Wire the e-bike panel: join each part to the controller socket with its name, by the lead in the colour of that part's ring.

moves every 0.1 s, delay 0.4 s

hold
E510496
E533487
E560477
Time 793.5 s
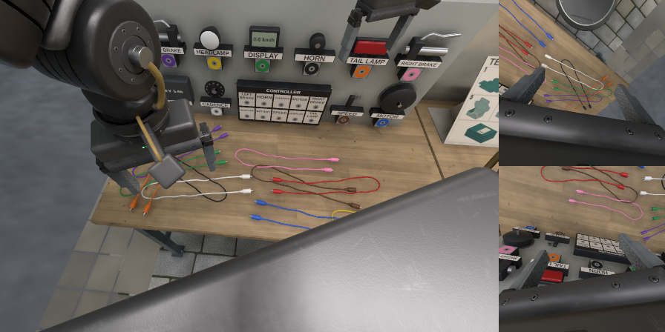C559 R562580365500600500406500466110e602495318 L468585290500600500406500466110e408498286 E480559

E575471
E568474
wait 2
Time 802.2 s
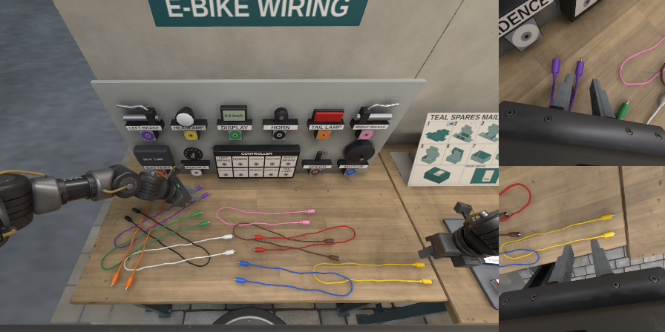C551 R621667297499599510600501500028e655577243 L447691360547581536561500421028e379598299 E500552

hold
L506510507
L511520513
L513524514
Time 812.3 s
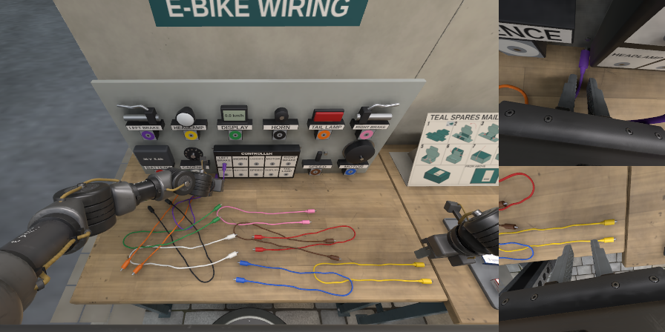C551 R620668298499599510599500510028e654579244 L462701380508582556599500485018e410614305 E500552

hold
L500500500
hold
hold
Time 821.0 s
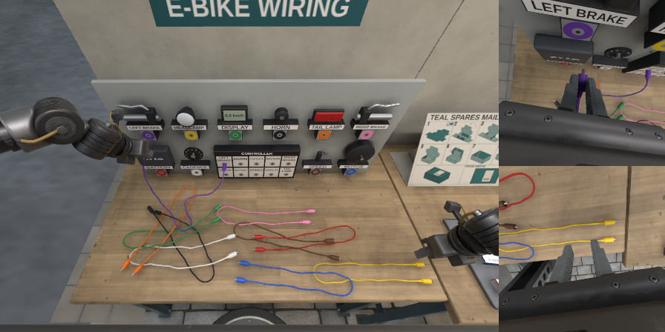C551 R620668298499599510599500510028e654579244 L414641372507583556600497492014e362571295 E500552

hold
hold
hold
hold
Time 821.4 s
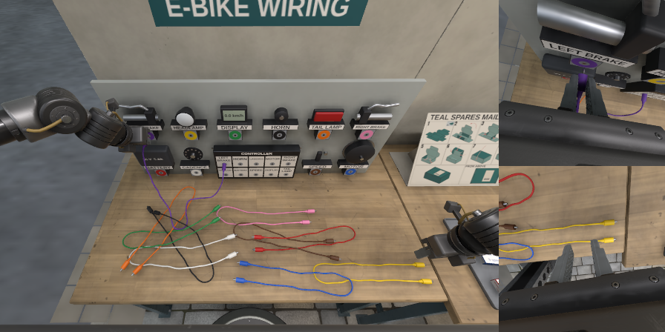C551 R620668297499599510599500510028e654579244 L412638379503580559600496500014e364569297 E500552

L501500503
L500500507
L500499509
L500499509
hold
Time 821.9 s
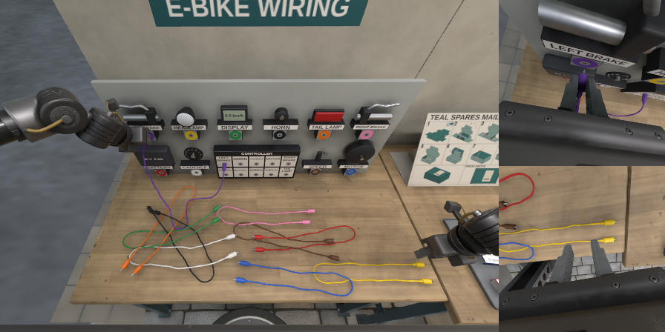C551 R620668298499599510599500510028e654579244 L412638379503580559600496500014e364569298 E500552

L501499503
hold
hold
L501499505
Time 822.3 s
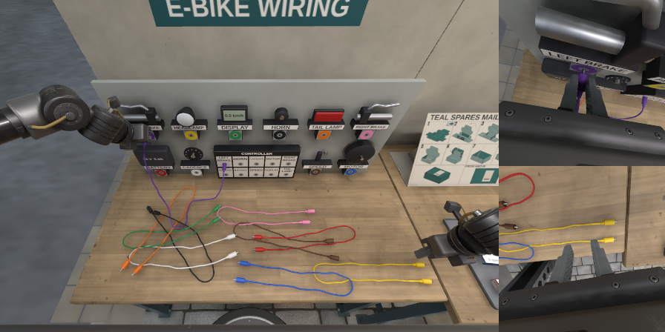C551 R620668298499599510599500510028e654579244 L412638382503581559600496500014e366569299 E500552

L501499507
hold
hold
hold
L501500507
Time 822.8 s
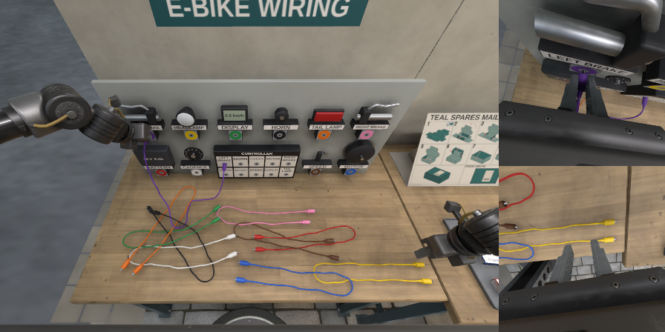C551 R620668298499599510599500510028e654579244 L412638382503581559600496500014e366569300 E500552

L501499510
L501499512
L501499514
L501500516
L501500517
L501499516
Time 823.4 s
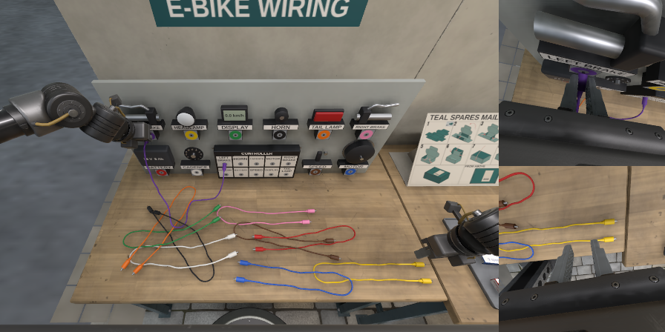C551 R620667298499599510599500510028e654579245 L412638383503581558600496500014e367569301 E500552

L501499518
L501499519
L500503505500500500500
hold
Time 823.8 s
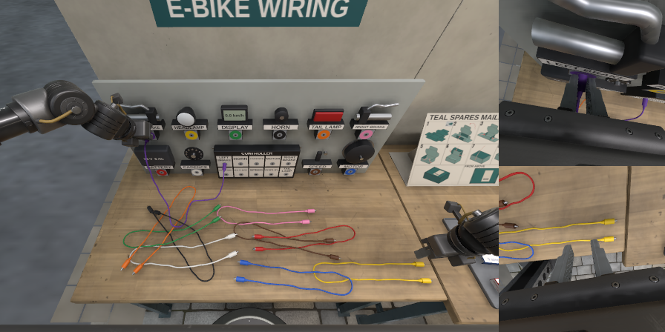C551 R620667298499599510599500510028e654579245 L412638385503582557600497500014e368569303 E500552

hold
hold
L500503504
hold
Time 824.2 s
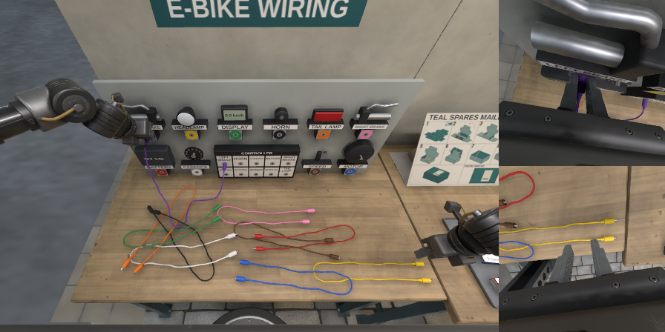C551 R620667298499599510599500510028e654579245 L412638386502582557600497501014e368569304 E500552

R499501503 L500503503
L500503501501500499500
L500503499503500499500
L500503498
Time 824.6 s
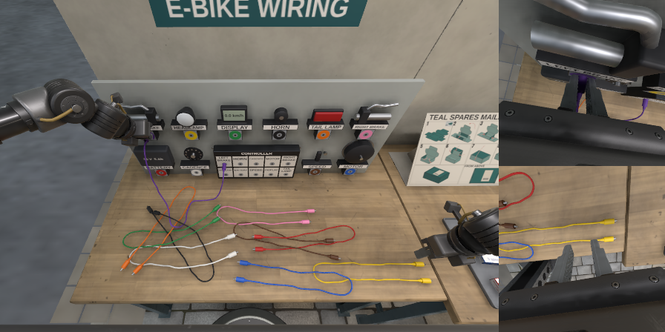C551 R620668298499599510599500510028e654579245 L412638385502582557600497501014e368569303 E500552

R500499500
hold
hold
hold
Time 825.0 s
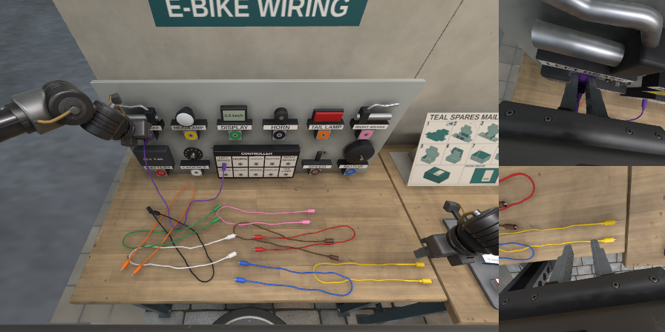C551 R620668298499599510599500510028e654580244 L412638384503581558600496501014e367569301 E500552

R500500500 L500503500499501500514
L501504501
hold
L500500500
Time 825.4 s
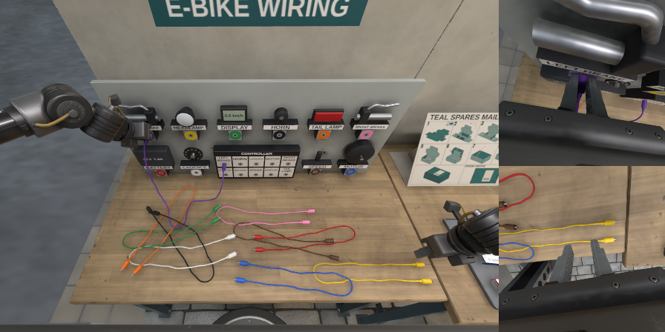C551 R620668298499599510599500510028e654579244 L412638384503580559600496501014e366570300 E500552

R501500499 L500494495
L500487486
L501482469
L505482455498500499500
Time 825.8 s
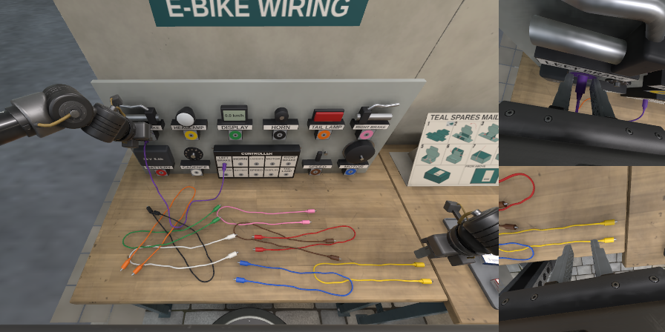C551 R620668298499599510599500510028e654579244 L412639384503581559600496500028e367570300 E500552

L522492447494503496500
R499500500 L539504446490507494500
L552517448487512494500e508503509
L556525453487515494500e514508513
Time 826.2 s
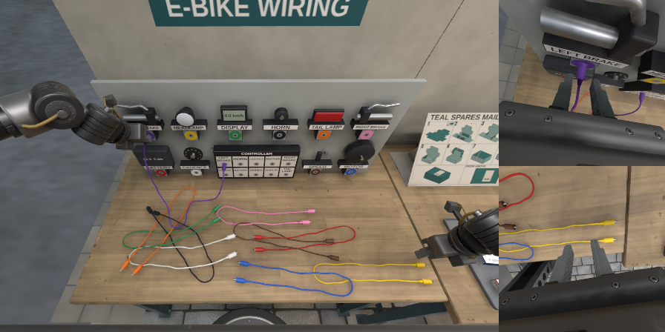C551 R620668297499599510599500510028e654579243 L413634376504581559600496500028e364568297 E500552

L556533458489517496500
L554539462491519497500
L551546468495520499500
L546551475499520500500
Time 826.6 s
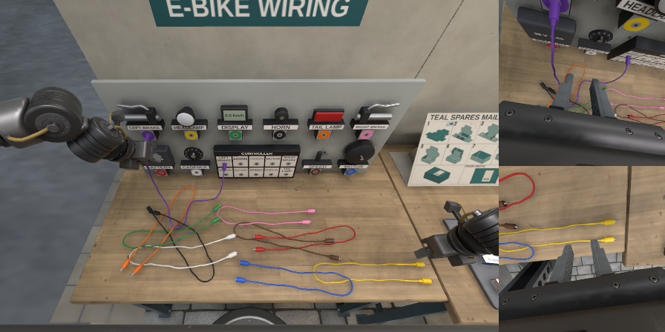C551 R620668298499599510599500510028e654579244 L426635358513586549599489492028e362567297 E500552

L538556484505520501500
L530557494510519501500
L520556504513518501500e509541486
L511552512515517500500e505535484
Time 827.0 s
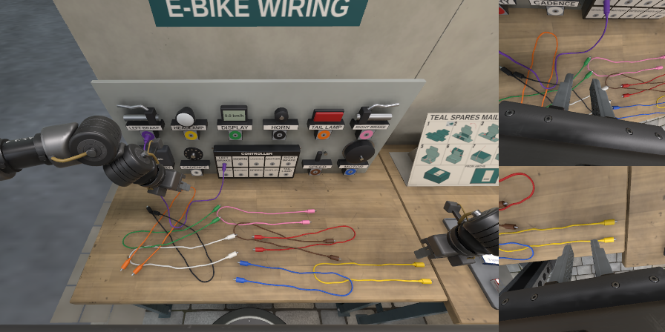C551 R620668298499599510599500510028e654579244 L450653341528590532593483466028e370576302 E500552

L503547519514515499500
L499542520512512499500
L498530517508508499500
L499520511
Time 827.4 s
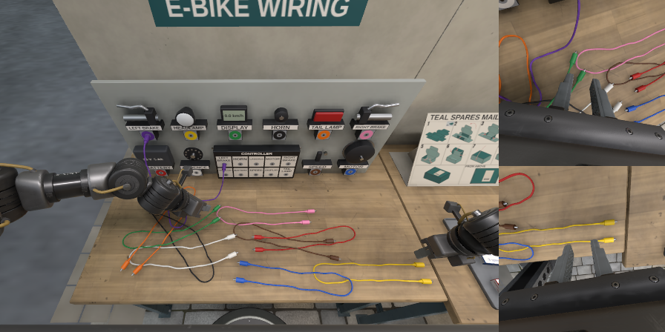C551 R620668298499599510599500510028e654579244 L461676340535587535581491441028e377594300 E500552

L499509506502501500500
hold
hold
hold
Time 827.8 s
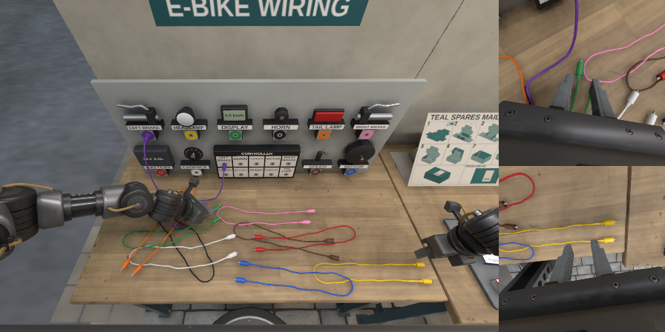C551 R620667298499599510599500510028e654579244 L461690346542581540571499429028e380604296 E500552

hold
L506507505500498500500
L511514510500497500500
L513517511500497500500
L510514509501498500500
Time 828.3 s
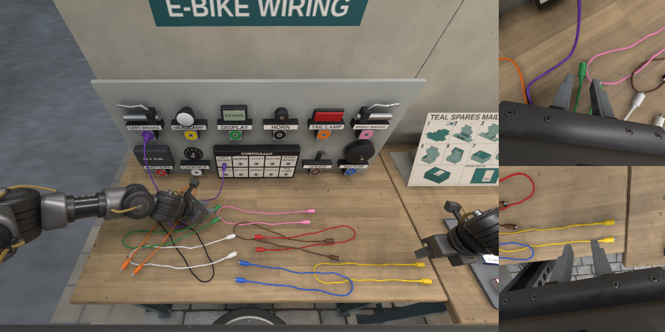C551 R620668298499599510599500510028e654579244 L461692347542581541570500429028e381605296 E500552

L506511506
L502507504
L498502505
L495501505
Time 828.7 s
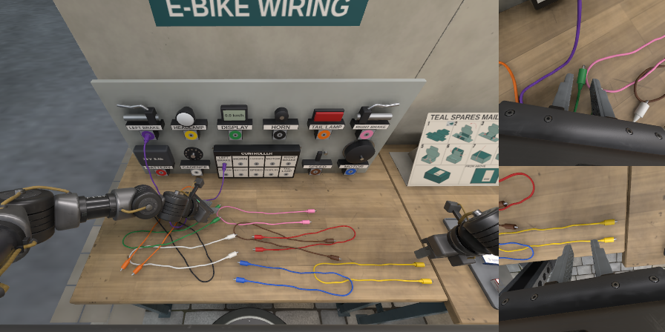C551 R620668298499599510599500510028e654579244 L465696350540581542573500431028e386608297 E500552

L492500507
L493500506
L496500504
L499501501
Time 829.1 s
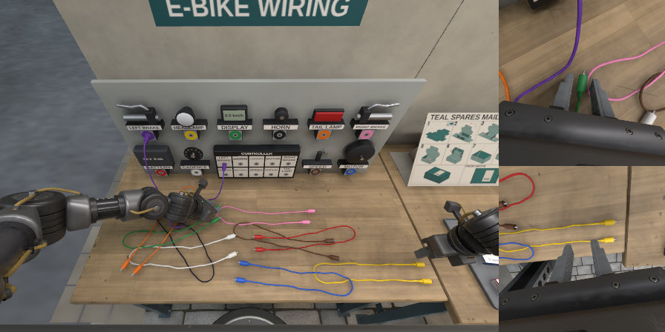C551 R620668298499599510599500510028e654579244 L466700352540581543573500432028e389610298 E500552

L500503500
L500504500
L500504500
hold
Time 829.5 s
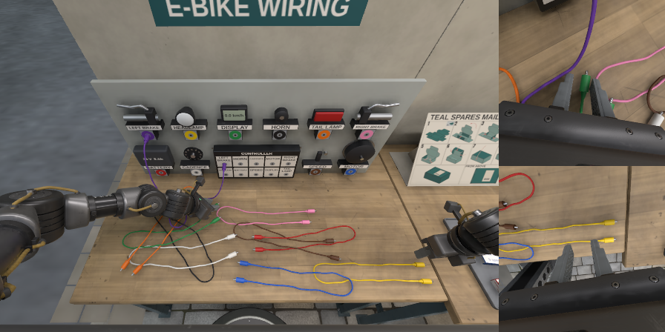C551 R620668298499599510599500510028e654579244 L464700354540581543573500432028e388610298 E500552

hold
L499500500500500500472
hold
L500500500
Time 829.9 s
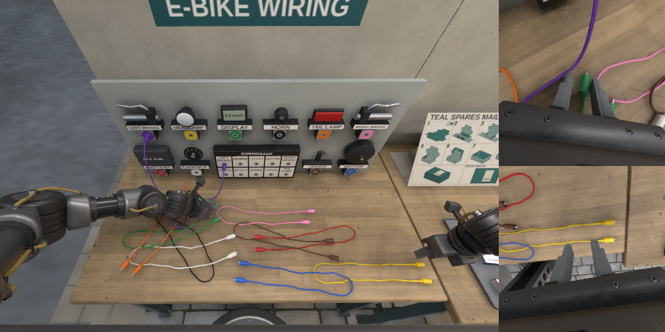C551 R620668298499599510599500510028e654579244 L464701355540581543573500432028e389610298 E500552

hold
hold
hold
hold
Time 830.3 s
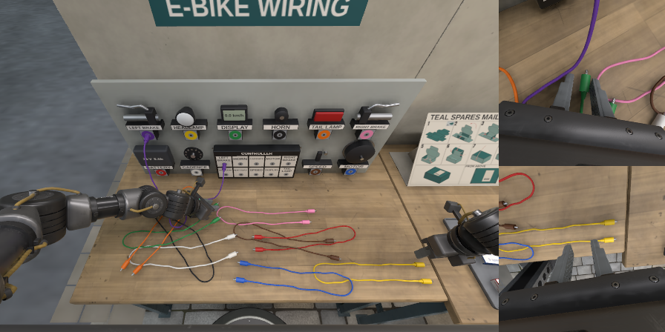C551 R620668298499599510599500510028e654579244 L464701355540581543573500432027e389610298 E500552

hold
L498494495
L497486489500501500500
L494473481
L492461474498501500500
L495452471494495500500
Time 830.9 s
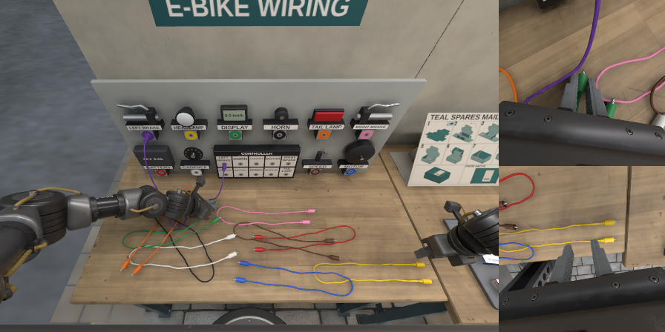C551 R620668298499599510599500510028e654579244 L464701355540581543573500432014e389610298 E500552

L501448472490489500500
L515453476489485499500e504478518
L530463482490484497500e522486526
L550479493491483494500
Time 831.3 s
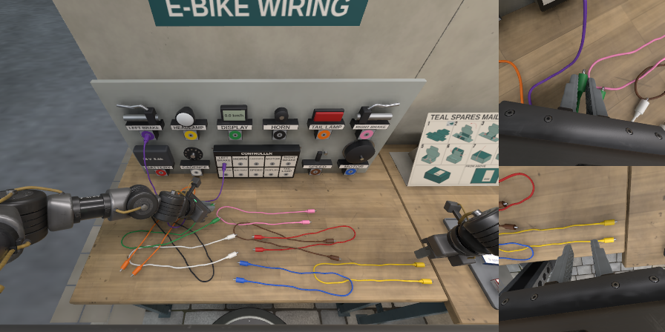C551 R620668298499599510599500510028e654579244 L462692347540581542572500431014e381605296 E500552

L563493503492482492500
L570503514495481490500
L568510522499481490500
L563515531502481490500
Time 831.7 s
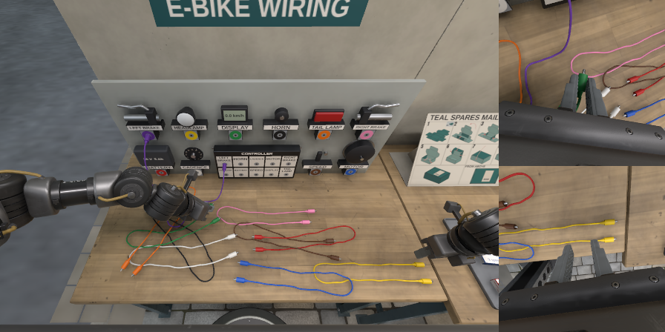C551 R620668298499599510599500510028e654579244 L467673338535585538584490446014e381597301 E500552

L557518537504482490500
L550521543506483491500
L542524546507484493500e554512499
L531525548507486495500
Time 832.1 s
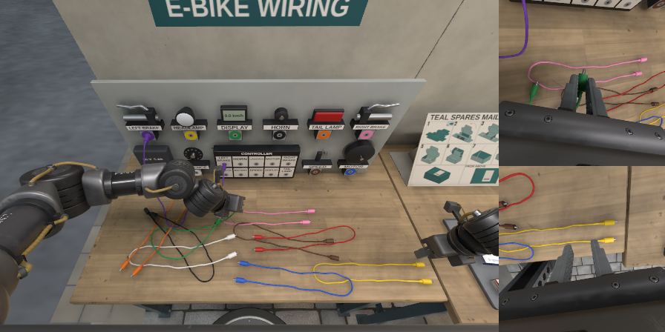C551 R620668298499599510599500510028e654579244 L492673342536584541592476470014e403605309 E500552

L522525547506488497500
L513522541505491498500
L506518533503495499500
L501512523502497499500
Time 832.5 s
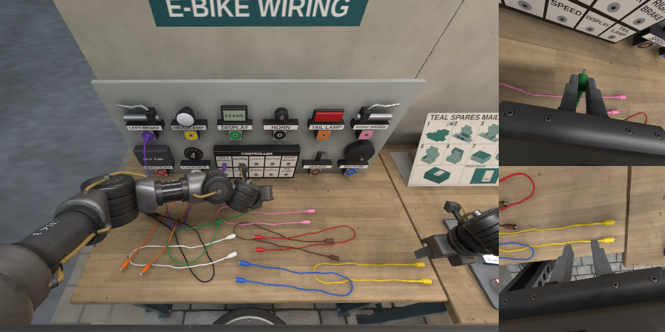C551 R620668298499599510599500510028e654579244 L513682358534577554593466490014e426613309 E500552

L499507514
L499503506
hold
hold
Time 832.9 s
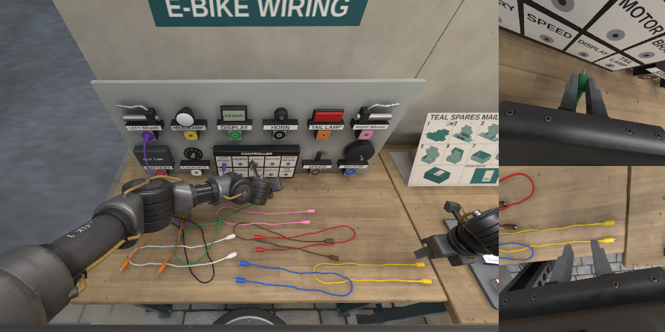C551 R620668298499599510599500510028e654579244 L520691375529573562593463500014e444614308 E500552

hold
L499500504
L499500507
L500500509
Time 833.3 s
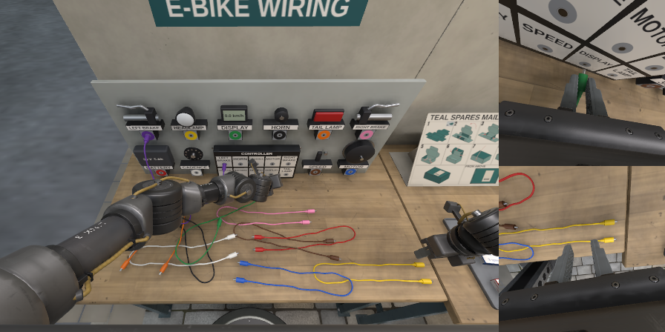C551 R620668298499599510599500510028e654579244 L520693378528572563593463501014e448614307 E500552

L500500508
L500500508
L499500510
L499500514
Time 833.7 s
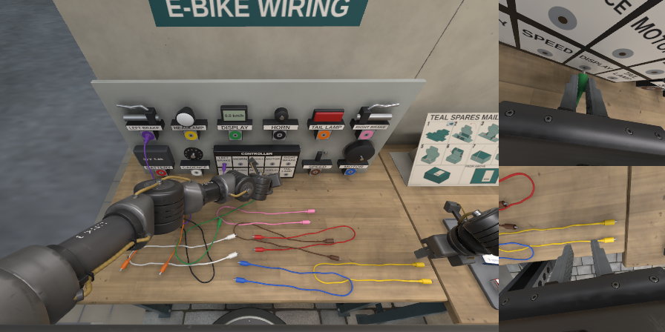C551 R620668298499599510599500510028e654579244 L520693380528572563593463501014e449614307 E500552

L499500517
L499500515
L499499512
L498499506
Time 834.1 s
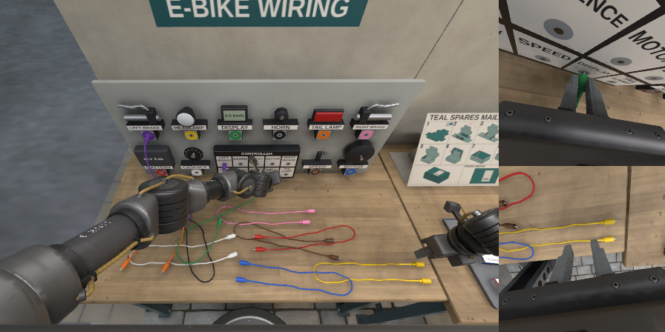C551 R620668298499599510599500510028e654579245 L520693383529573563593463501014e452613308 E500552

L499499501
L498499499
R499499500
hold
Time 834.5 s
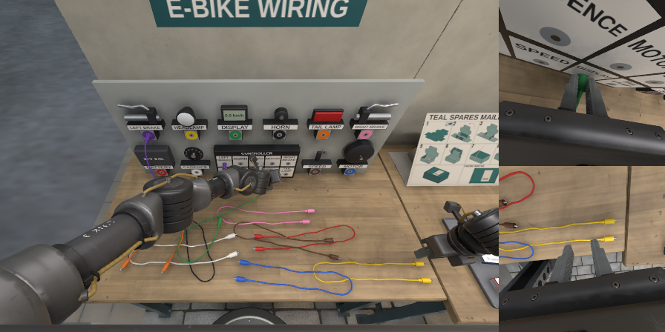C551 R620668298499599510599500510028e654579245 L520693384529573562593463501014e455612308 E500552

hold
hold
L498499501500500500514
L498499502
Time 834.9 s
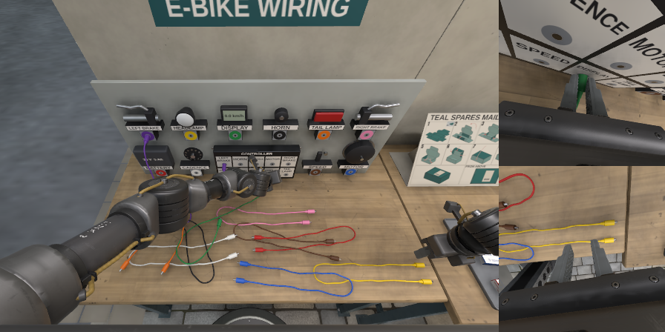C551 R620668298499599510599500510028e654579244 L520693383529572563593462501014e452613307 E500552

hold
R500500500 L500500500
L500499497
L499495492
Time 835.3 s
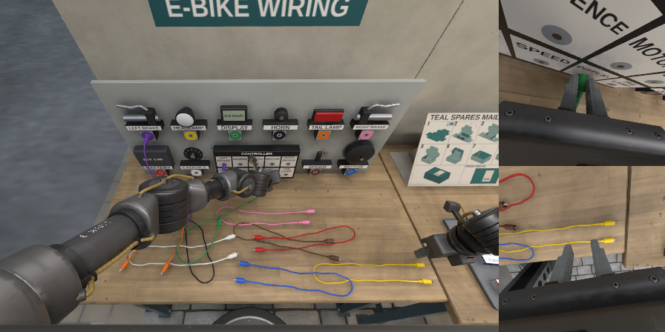C551 R620668298499599510599500510028e654580244 L520693383529572563593462501016e452613307 E500552

L496490484
L493486476
L492486465500500501500
L491488456501501501500
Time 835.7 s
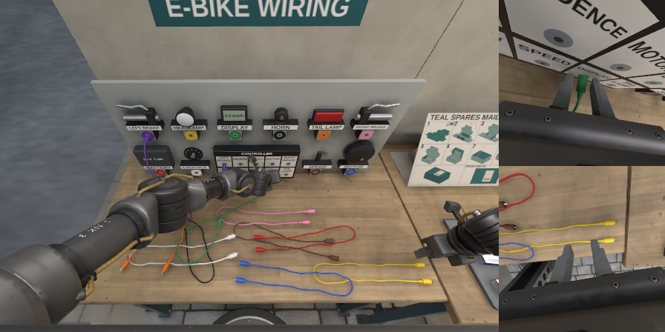C551 R620668298499599510599500510028e654579244 L519692382529572563593463501028e452612307 E500552

L485492450501503502500
L476495448501504504500
L466497449501505506500
L459499449500505508500
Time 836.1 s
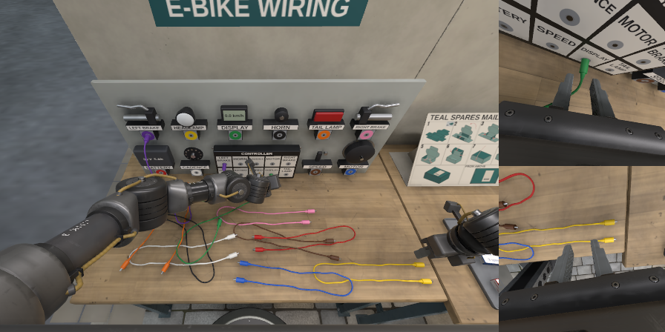C551 R620668298499599510599500510028e654579244 L517687372528572563593463501028e440613309 E500552

L452500453500506509500
L449501457500507511500
L444503462499507514500
L441505467499508516500
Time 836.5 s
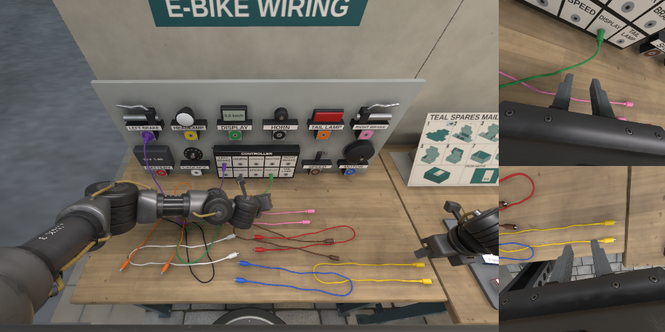C551 R620668298499599510599500510028e654579244 L506685351527573563595469495028e423615307 E500552

L443509476498507515500
L452513486498506513500
L468516495499504508500
L485515501500502504500
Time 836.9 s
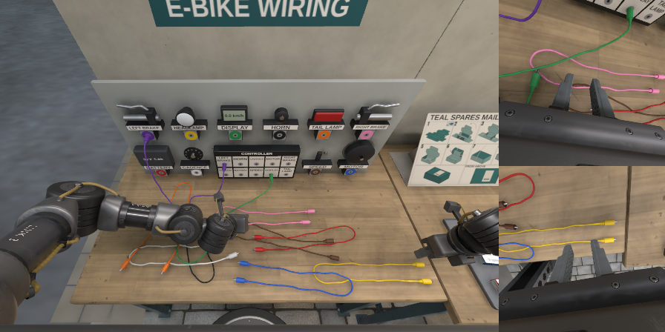C551 R620668298499599510599500510028e654579244 L485685334520577560598485486028e405613304 E500552

hold
L500503501
hold
hold
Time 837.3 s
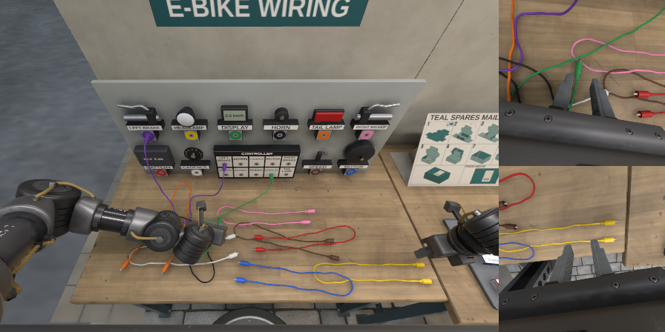C551 R620668298499599510599500510028e654579244 L469690329513580558598499479028e394608303 E500552

hold
hold
L502510508500499500500
L503519515500498500500
